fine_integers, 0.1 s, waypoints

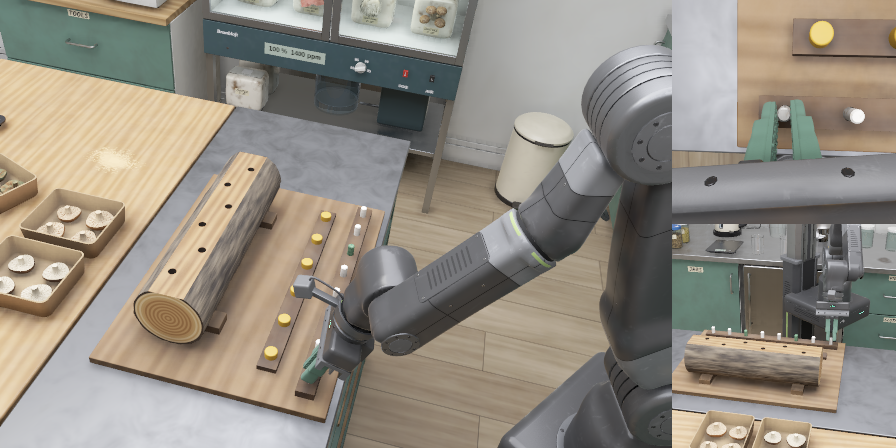R 358 -363 55, 27 -29 -92, -74 -67 0, 11. Camera 773 69 838, -54 -55 -64, -76 65 9
35836,-36281,5528,26799,-11856,5506,1068

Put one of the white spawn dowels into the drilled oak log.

36109,-36980,9221,26834,-11708,5532,0
